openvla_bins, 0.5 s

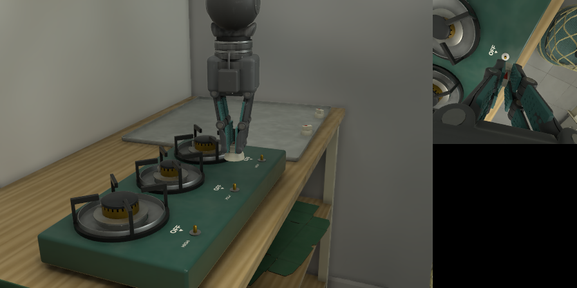R 31 -8 811, 2 95 31, 97 5 -23, 11. Camera 417, -1 -95 -32

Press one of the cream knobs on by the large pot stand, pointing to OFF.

125 129 122 128 113 123 0
